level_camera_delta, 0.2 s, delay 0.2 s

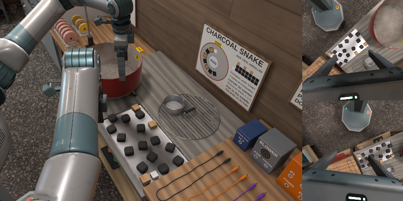R -141 590 447, 0 100 0, -1 0 100, 128. L -93 625 833, 0 100 0, -1 0 100, 128. Base. Camera 1034, 2 70 72, 100 -3 0

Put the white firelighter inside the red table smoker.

R490500488500500500500 L515539469500495500500 B500500499
